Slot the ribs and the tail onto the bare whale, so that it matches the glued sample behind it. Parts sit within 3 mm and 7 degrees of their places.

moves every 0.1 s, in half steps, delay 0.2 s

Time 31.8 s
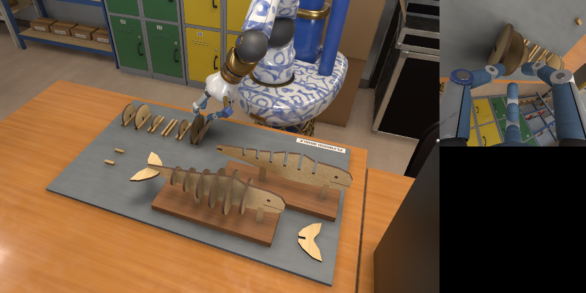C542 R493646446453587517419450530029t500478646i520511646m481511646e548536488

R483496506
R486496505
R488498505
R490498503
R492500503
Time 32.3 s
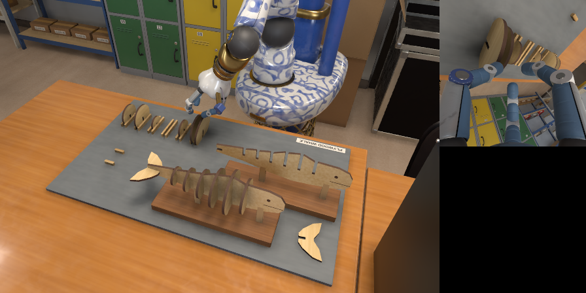C542 R488645447453587517419450530031t500475647i520511646m481511646e547536489

R494500503t500500501
R494498503t500501500
hold
R498498500t500501499
R500498500t500501499
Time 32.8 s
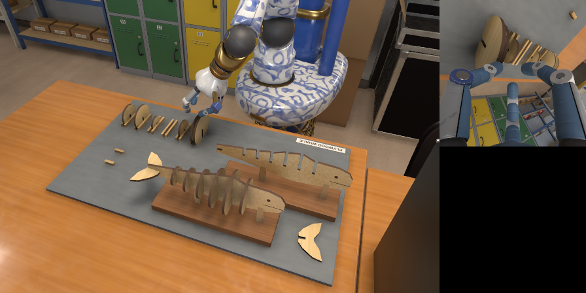C542 R487645448453587517419450530031t500475648i520511646m481511646e546536489

R500496500
R500496500
R500494500
R500490500
R500486500
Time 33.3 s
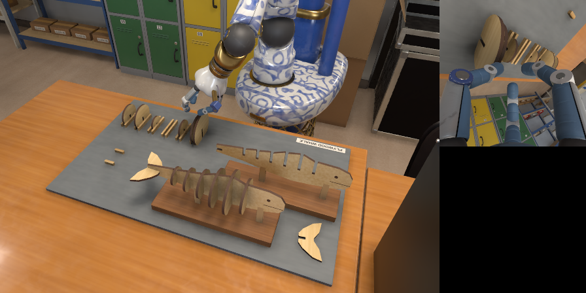C542 R486644448453587517419450530030t500477647i520511646m481511646e546536490

R500488500
hold
hold
hold
R500492500t500495500i505503500m495503500
R500484500t500489500i510506500m490506500
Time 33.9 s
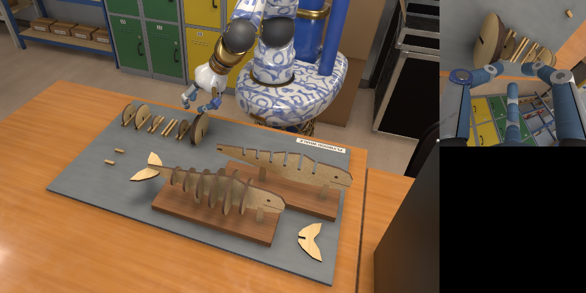C542 R486642448453587517419450530030t500477647i520511646m481511646e546535492

R500480500502494498500t500484500i514508500m486508500
R500482500504490496500t500483500i516509500m484509500
R500490500505484493500t500483500i516509500m484510500
R502496500507476491500t500483500i516510500m483510500
R502500500509470489500t500482500i516510500m483510500
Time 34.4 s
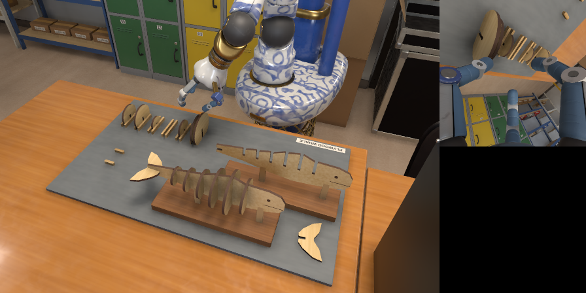C542 R487638448454588516415452523072t500455647i538522647m463522647e546534495

R502502500511468489500t500482500i516510500m484509500
R500504500513466489500t500483500i516509500m484509500
R502506500513466489500t500485500i516509500m484509500
R502506500515466488500t500487500i514507499m487508499
R502508500515466490500
